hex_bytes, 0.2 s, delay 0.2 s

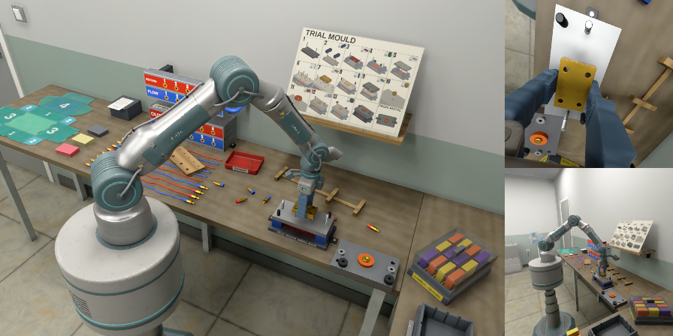R 213 958 1067, 2 100 5, 45 -5 89, 48. Camera 1059, 1 60 80, 100 -2 0

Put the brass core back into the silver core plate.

7FD7F983C8008008008D7
